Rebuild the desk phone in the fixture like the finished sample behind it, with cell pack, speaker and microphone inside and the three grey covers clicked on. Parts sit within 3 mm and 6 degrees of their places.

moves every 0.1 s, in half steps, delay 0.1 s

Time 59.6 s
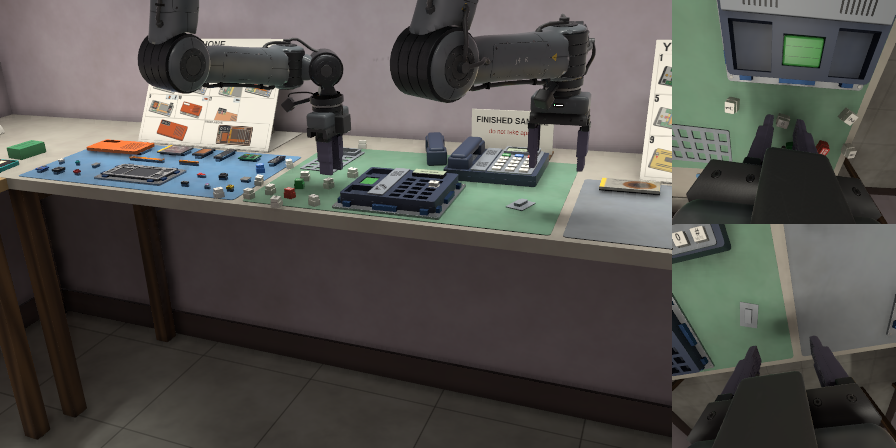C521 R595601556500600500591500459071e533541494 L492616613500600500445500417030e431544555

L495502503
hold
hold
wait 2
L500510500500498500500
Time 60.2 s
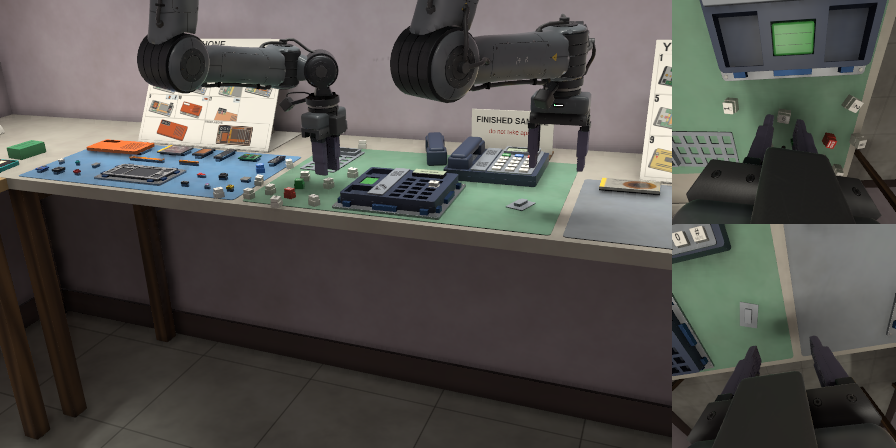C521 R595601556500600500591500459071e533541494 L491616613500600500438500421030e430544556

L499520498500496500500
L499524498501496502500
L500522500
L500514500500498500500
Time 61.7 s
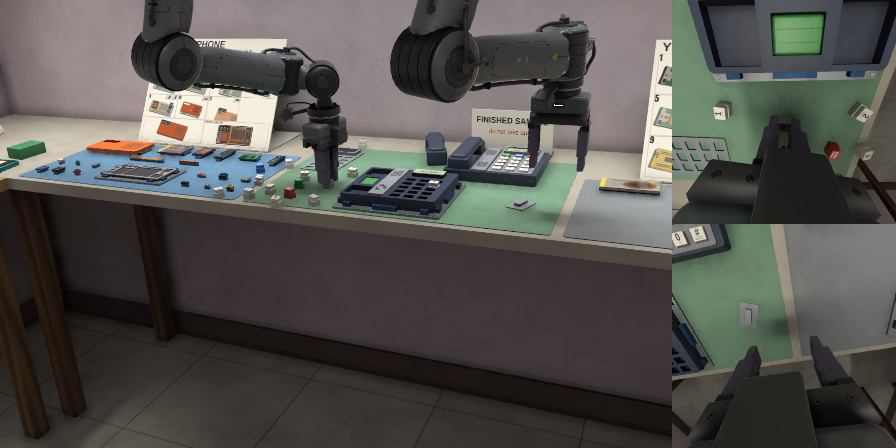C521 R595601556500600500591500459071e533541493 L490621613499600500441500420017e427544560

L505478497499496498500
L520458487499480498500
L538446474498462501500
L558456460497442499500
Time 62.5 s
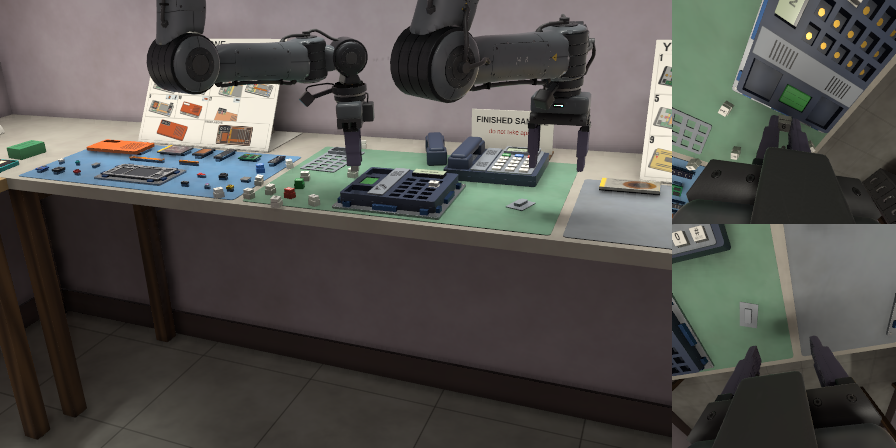C521 R595601556500600500591500459071e533541493 L508609602502600498496498400017e436545550

L582500445499416494500
L583500444499416494500
L583500447499418494500
L576500451500424493500
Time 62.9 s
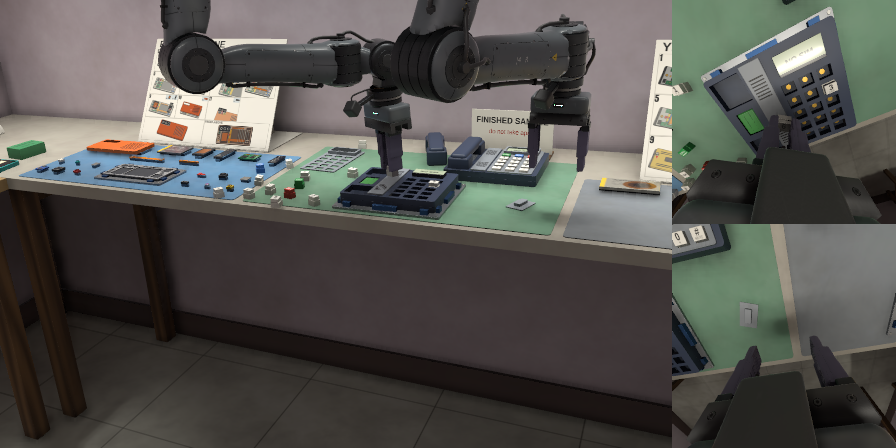C521 R595601556500600500591500459071e533541493 L526609590507600500557496418017e439545556

L564502456501432495500
L543510471501454497500
L524514485501476497500
L509514495501490497500
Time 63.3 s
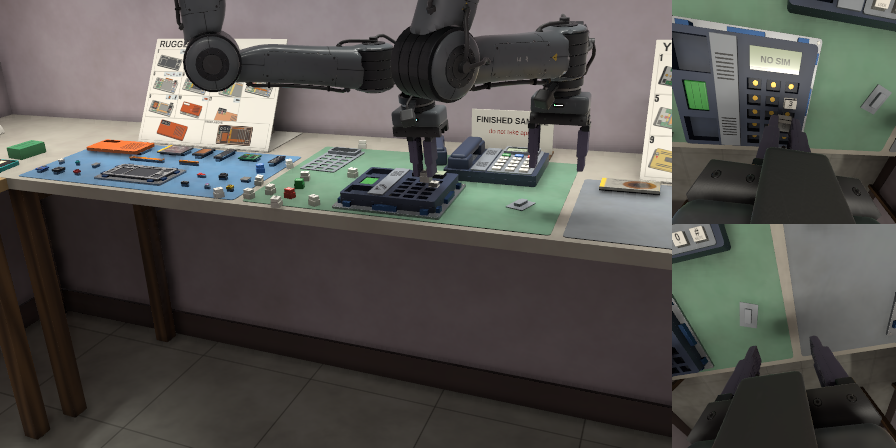C521 R595601556500600500591500459071e533541493 L541611580509599505590494456017e447546562

L501512497
hold
hold
hold
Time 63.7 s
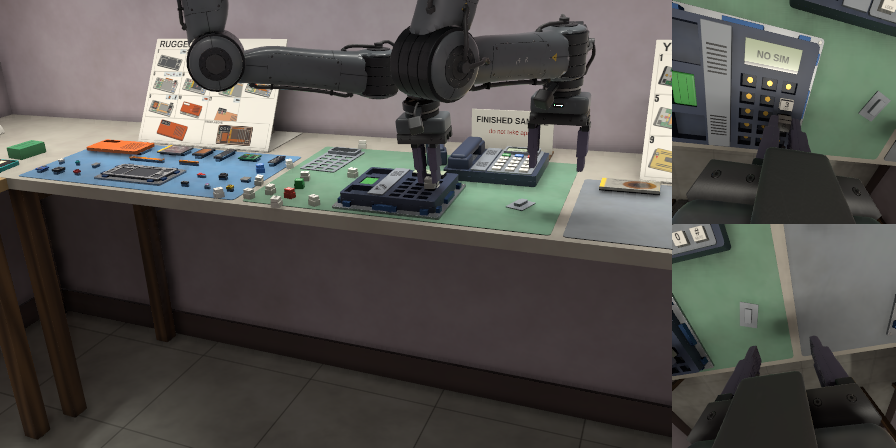C521 R595601556500600500591500459071e533541493 L541612580510599505591493458017e448546561

hold
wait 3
L500506500
L497508499499500503500
L497508499
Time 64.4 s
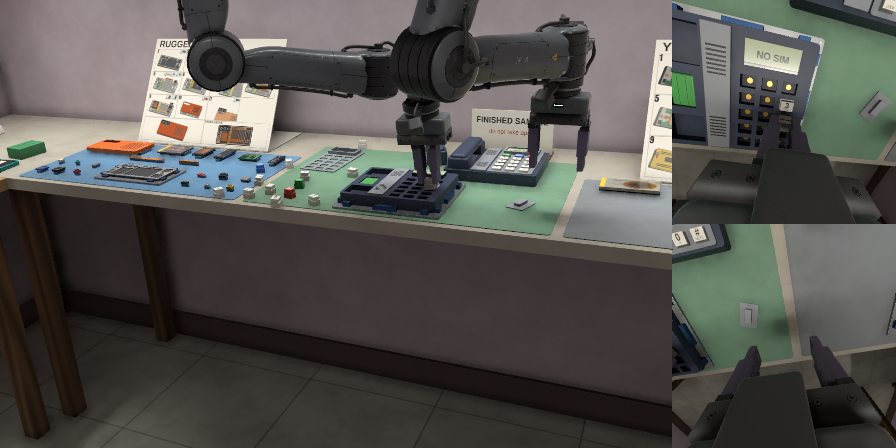C521 R595601556500600500591500459071e533541494 L541613580509599505591494458017e448546561

L500506500498500504500
L500508500493500511500
L501508502490500518500
L501510502494500513500
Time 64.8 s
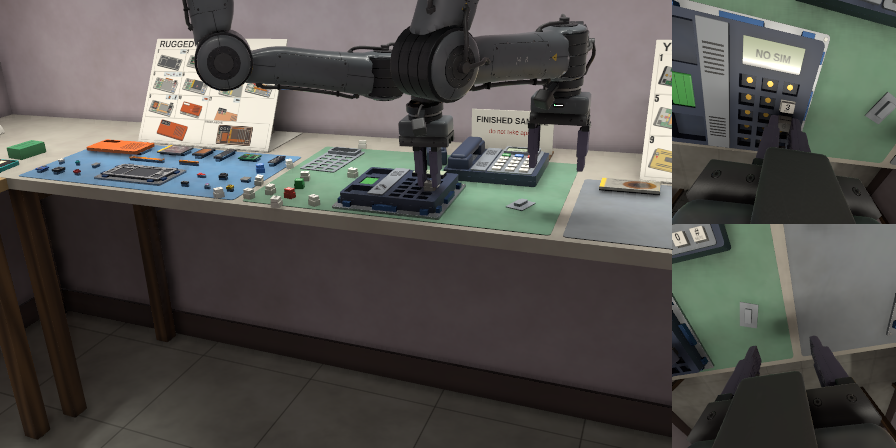C521 R595601556500600500591500459071e533541493 L541615580503600501591498459017e451546561

L500510500
L500506500
L500502500
hold
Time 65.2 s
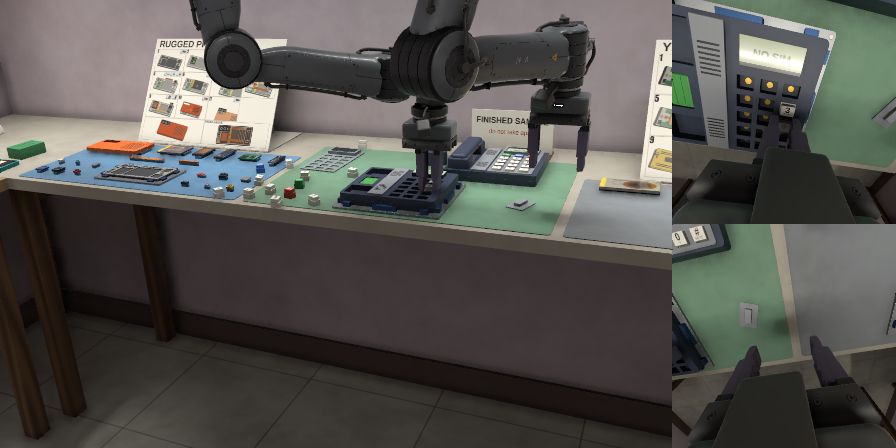C521 R595601556500600500591500459071e533541493 L541616580499600500591500459017e455545561

hold
L500500500500500500510
L500500500500500500506
hold
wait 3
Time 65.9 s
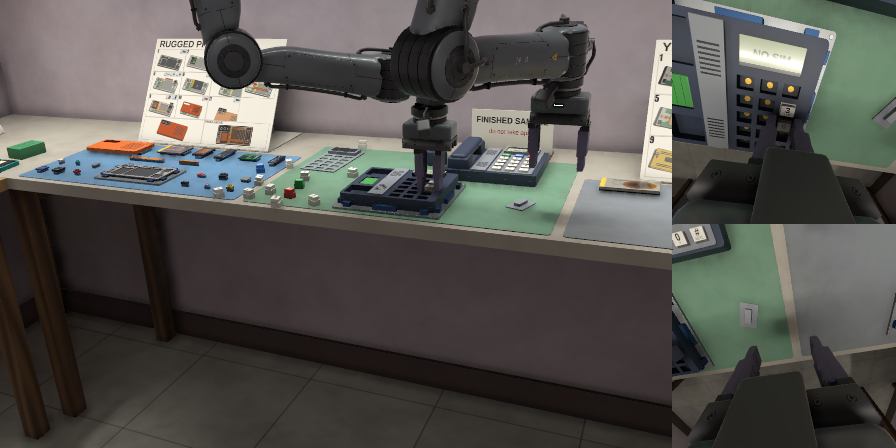C521 R595601556500600500591500459071e533541494 L541616580499600500591500459023e455545561

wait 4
L500494500
L499484503
L489478513500502500507
L475478532
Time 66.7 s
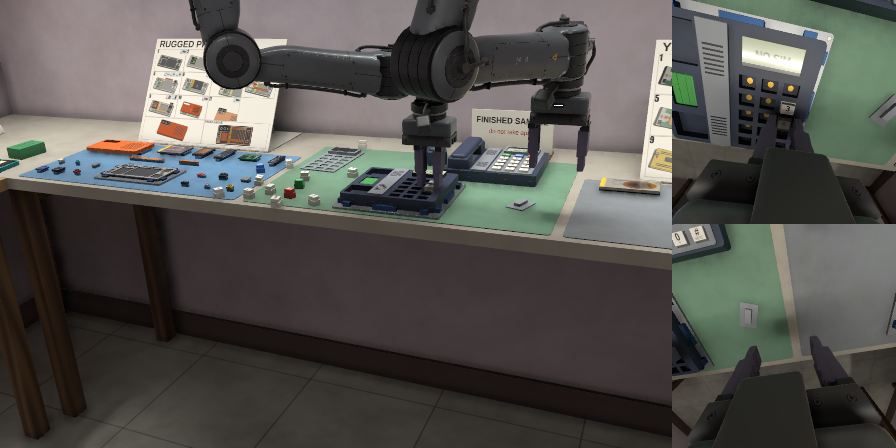C521 R595601556500600500591500459071e533541494 L540613581500600500591500458023e453545561

L457486557500504500500
L440494579500508500500
L430500592500508500500
L426502597500508500500
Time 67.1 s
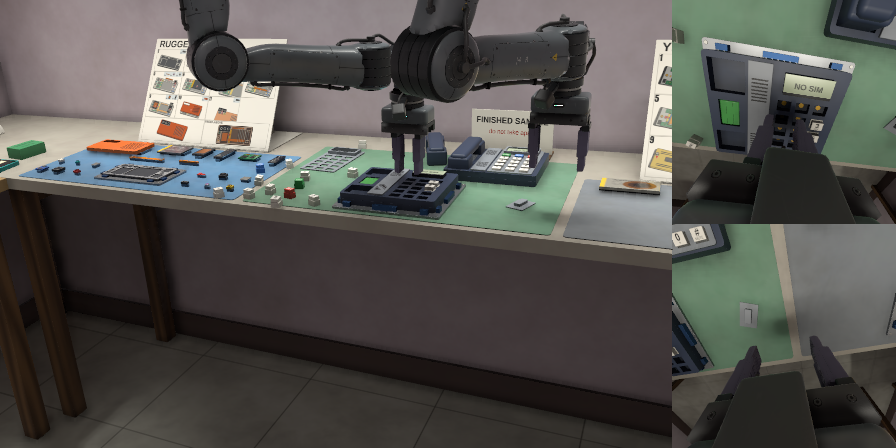C521 R595601556500600500591500459071e533541494 L530611595500600500589500454030e448546561

L427500599500508500500
L428500598501508502500
L430504592501508502500
L436510586502506499500
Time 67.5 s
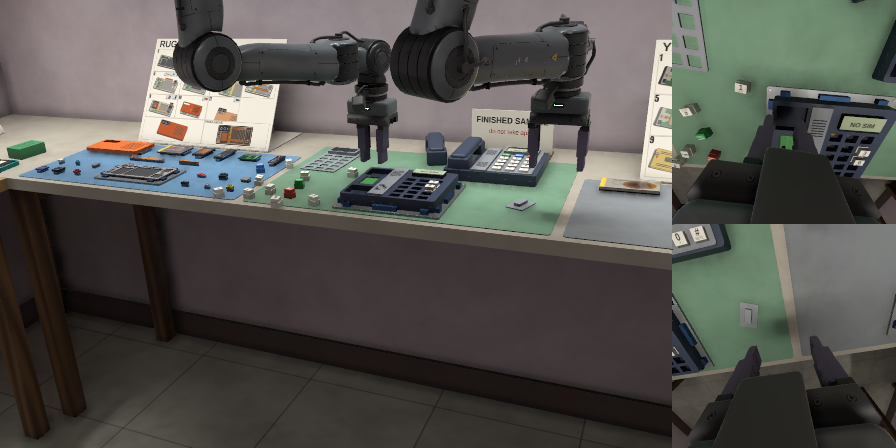C521 R595601556500600500591500459071e533541494 L512612619500600499586500448030e444546560

L451516565502504499500
L472522538500504500500
L489518516
L496508505
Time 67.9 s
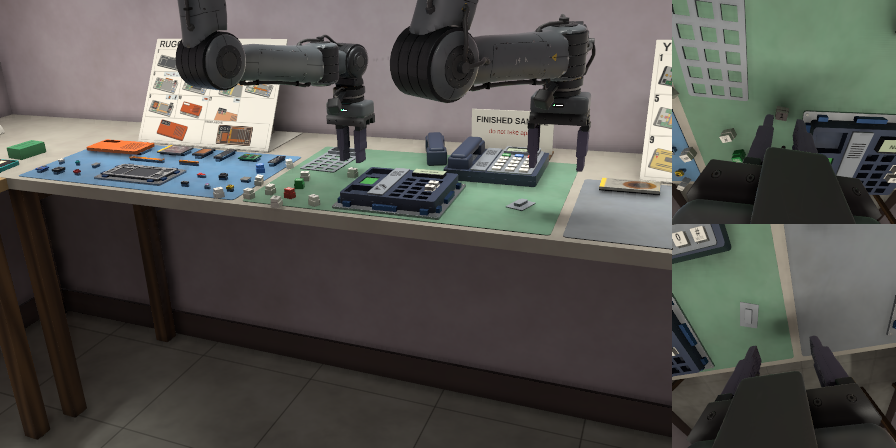C521 R595601556500600500591500459071e533541493 L504616629500600499584499446030e445546562

hold
hold
hold
hold
L501510502
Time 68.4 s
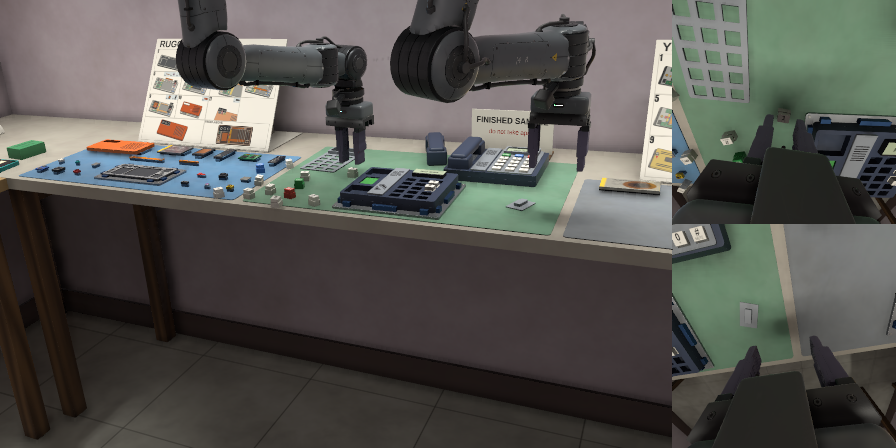C521 R595601556500600500591500459071e533541493 L504616629500600500584500446030e445546562

L499520503501502502500
L499524503
L499522503500502500500
L502512499
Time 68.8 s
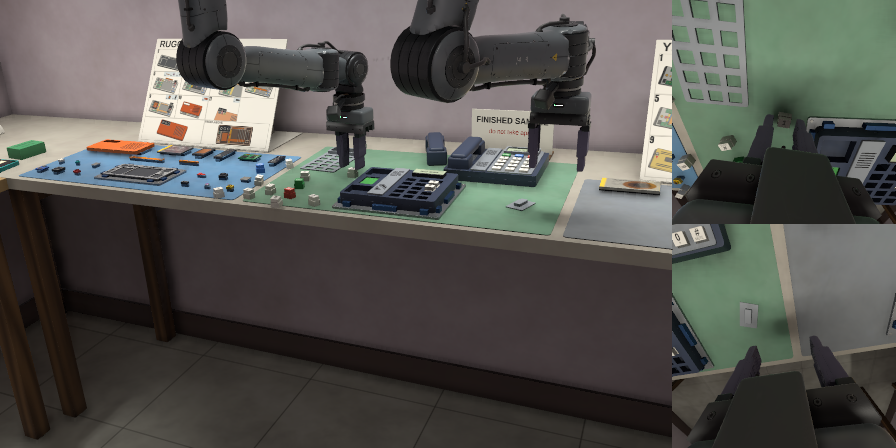C521 R595601556500600500591500459071e533541493 L504620629499600500584501445030e445546563

hold
hold
L500500500500500500483
hold
hold
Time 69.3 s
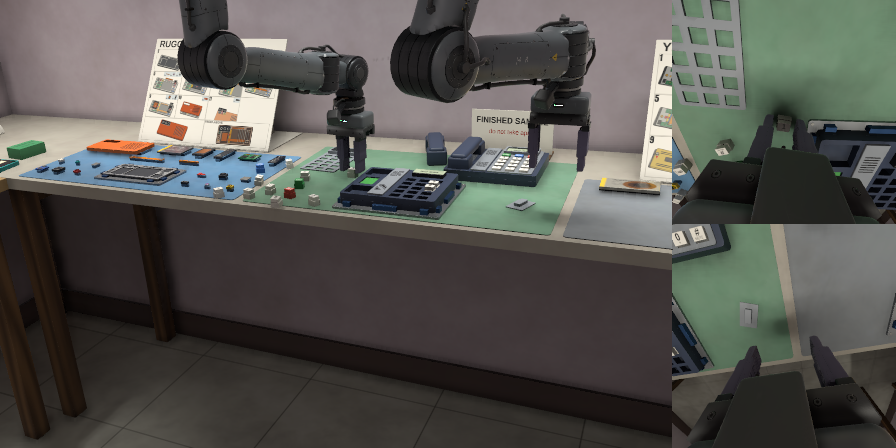C521 R595601556500600500591500459071e533541493 L504621629500600500583500445030e446546564

hold
hold
hold
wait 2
L500492500
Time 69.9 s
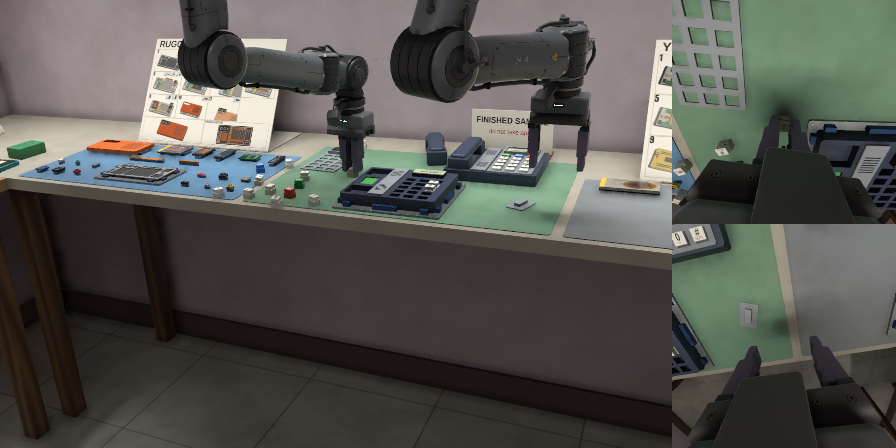C521 R595601556500600500591500459071e533541493 L504621629500600500583500445017e446546564

L499478498
L503458493
L511446484501498497500
L528456462501494497500
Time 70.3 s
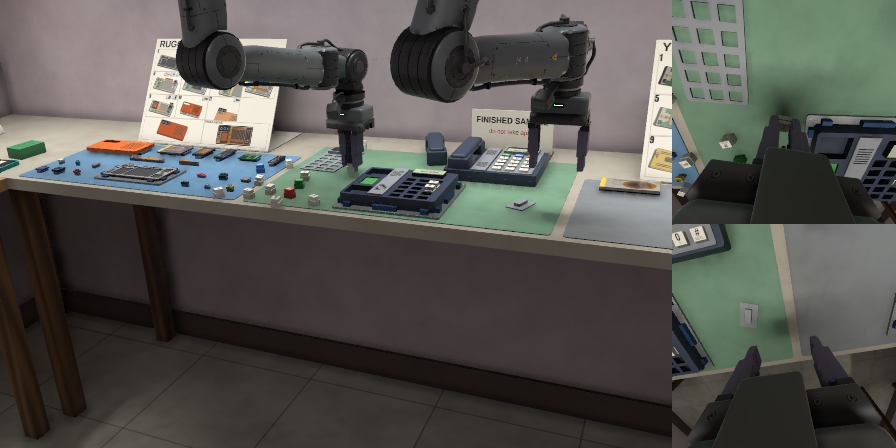C521 R595601556500600500591500459071e533541494 L504616629500600500583500445017e445546562

L544476438501492497500
L554490423501492495500
L558498418503490493500
L558500415503490493500
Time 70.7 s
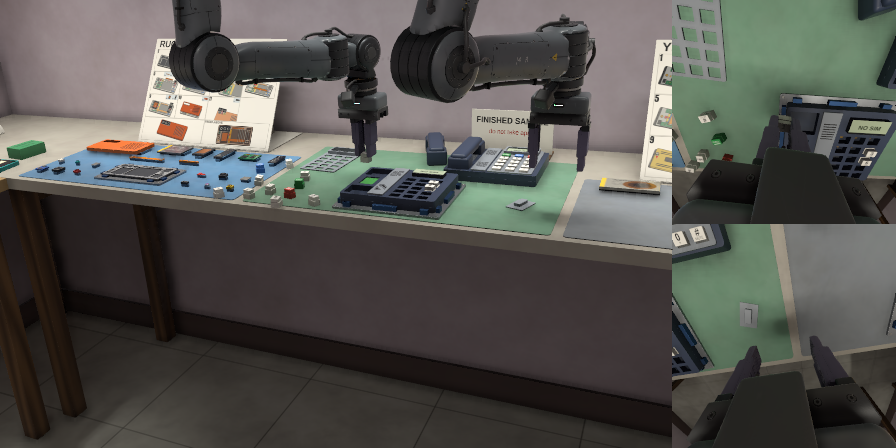C521 R595601556500600500591500459071e533541494 L513609616503600501586498449017e442546558

L559500417502490492500
L557500421502490492500
L549502430501492495500
L531506455501496497500
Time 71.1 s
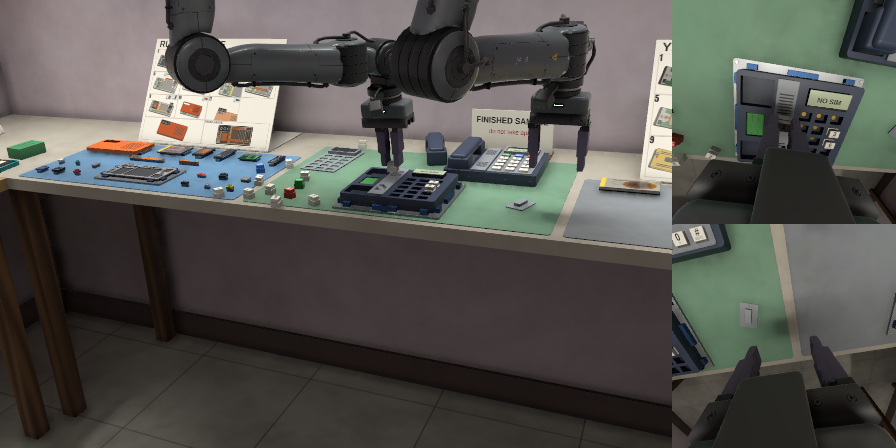C521 R595601556500600500591500459071e533541493 L528609596508600504590494457017e440546559

L517512478501498497500
L506514491
L502512496
hold
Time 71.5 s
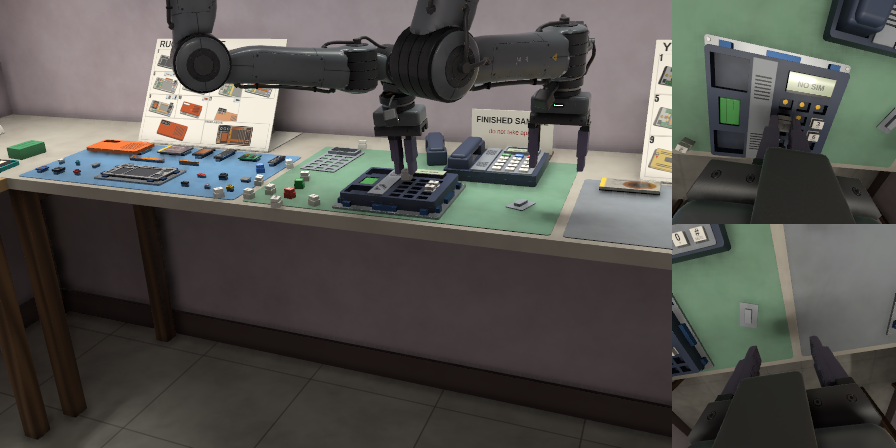C521 R595601556500600500591500459071e533541493 L531612591510599505591493458017e441546559

hold
hold
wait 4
L498504501
L497508499
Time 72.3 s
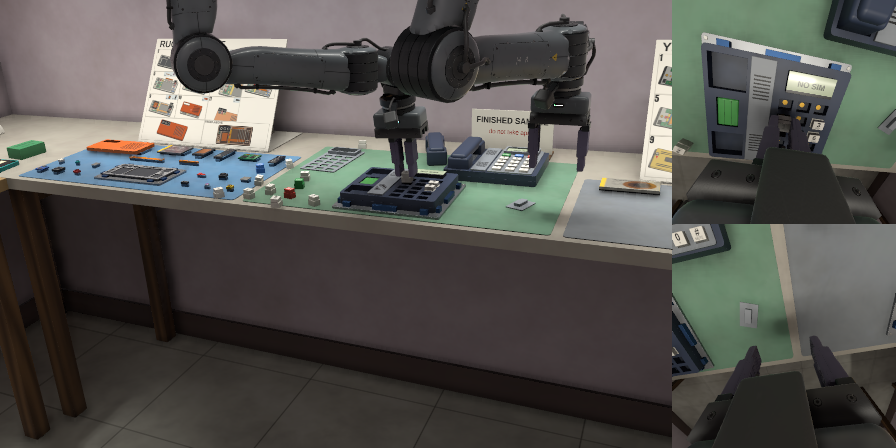C521 R595601556500600500591500459071e533541493 L531612591510599505591493458017e441546559

L497508499
L497508499498500504500
L500508500493500511500
L501510502490500518500
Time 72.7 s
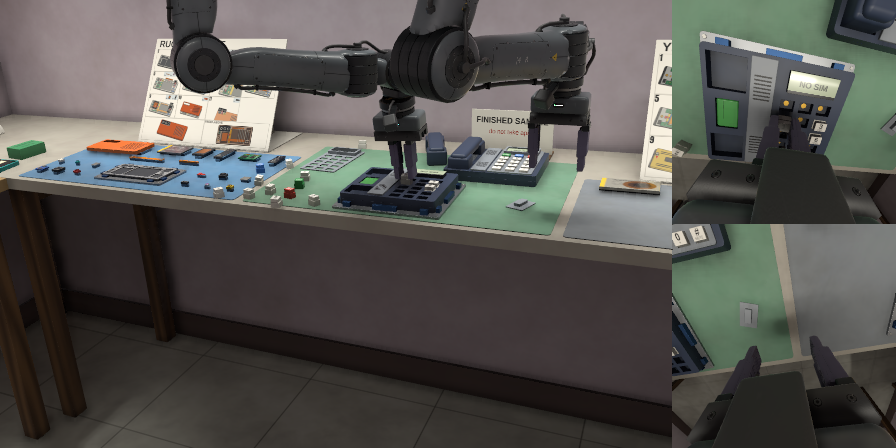C521 R595601556500600500591500459071e533541493 L531614591508600504591495458017e444546559

L503508501494500513500
L501506502
L500502500
hold
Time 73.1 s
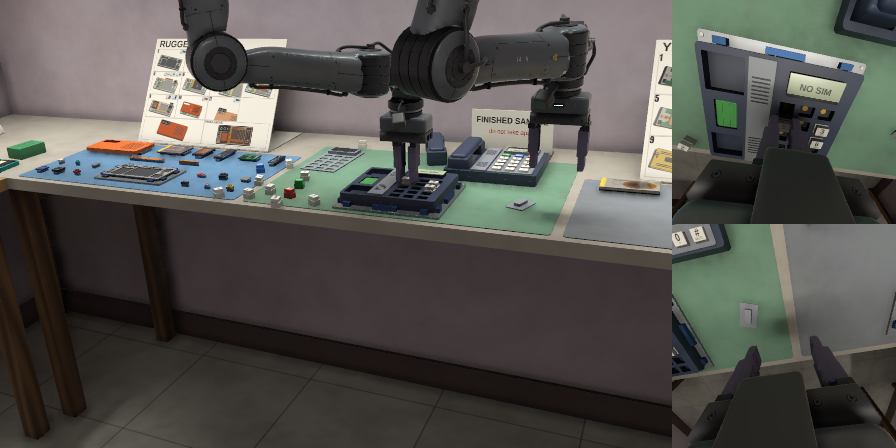C521 R595601556500600500591500459071e533541493 L531616591500600500591500458017e448546561

hold
hold
L500500500500500500510
L500500500500500500506
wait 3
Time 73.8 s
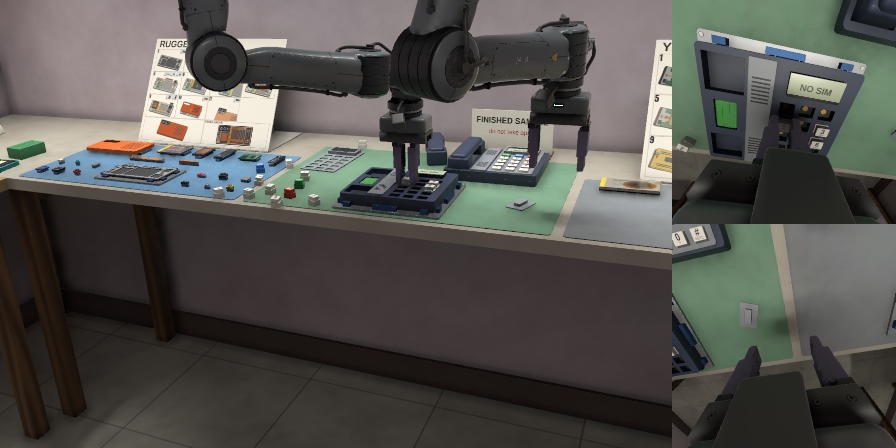C521 R595601556500600500591500459071e533541494 L531616591500600500591500458017e448546560

hold
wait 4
L500498500
L497494499
L493488500500496500503
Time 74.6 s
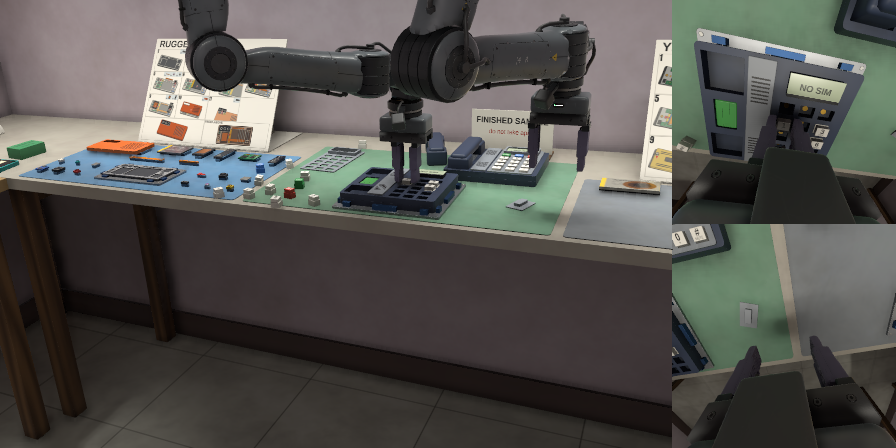C521 R595601556500600500591500459071e533541493 L531615591500600500591500458023e448546560

L471484499500480500500
L446482496500462500500
L413488492500444500500
L390496492500428500500
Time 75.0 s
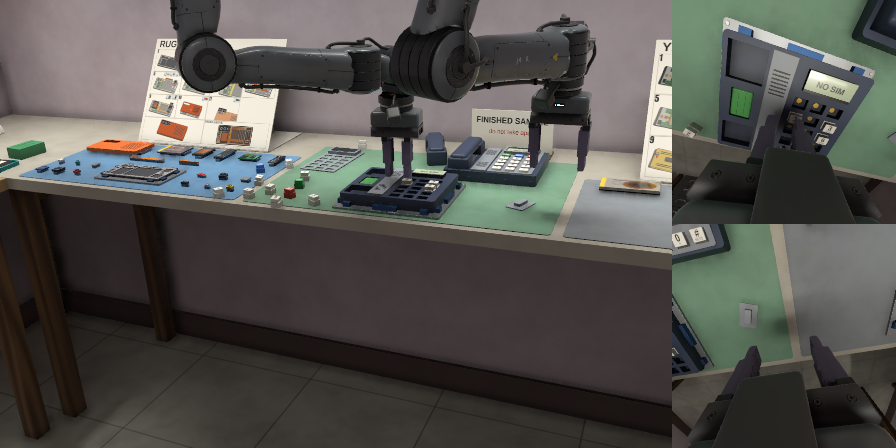C521 R595601556500600500591500459071e533541494 L525612591500600500596500473026e441546559

L380502491501420502500
L380504491499420503500
L390512492500426500500
L404520493500436500500e467470415
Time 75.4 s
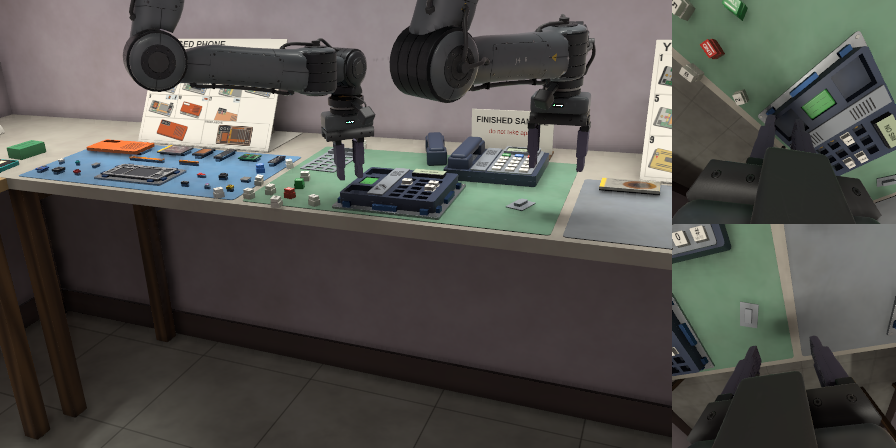C521 R595601556500600500591500459071e533541494 L499612589500600500595500531026e422542548

L436520495501456502500
L467516499501476502500
L488510503
hold
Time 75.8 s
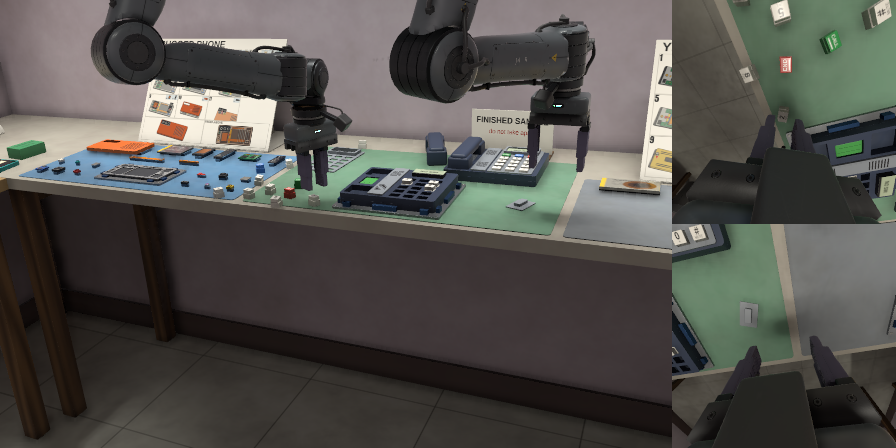C521 R595601556500600500591500459071e533541494 L484616588500600500578500563026e419537533

L499502498500500500500
L500500500
hold
hold
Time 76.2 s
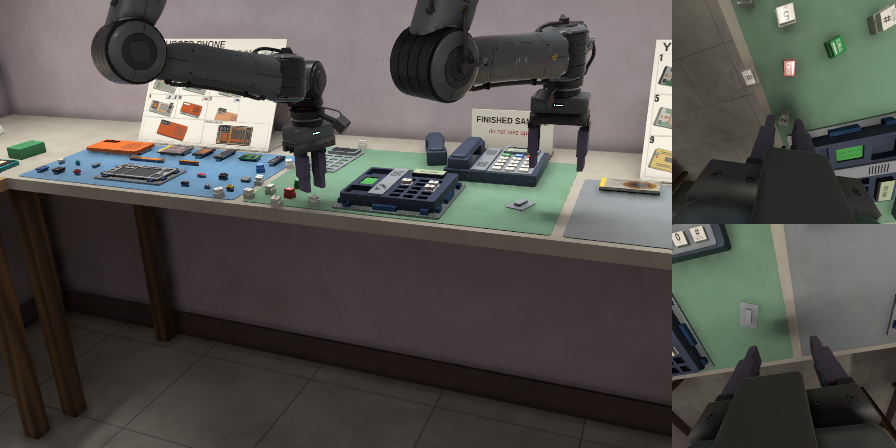C521 R595601556500600500591500459071e533541494 L483616588500600500578500563026e419537532

hold
hold
L500510500500502500500
L501520502
L503524501500502500500
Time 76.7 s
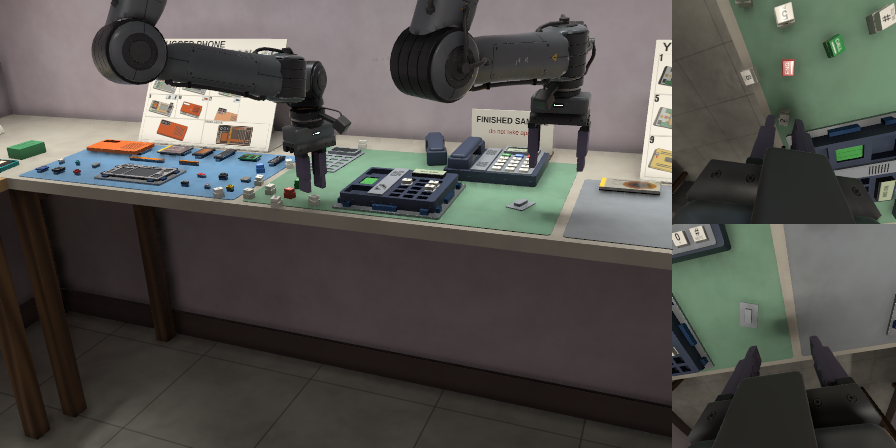C521 R595601556500600500591500459071e533541494 L483618588500600500578500562026e421537531

L502520499
L500512500
hold
hold
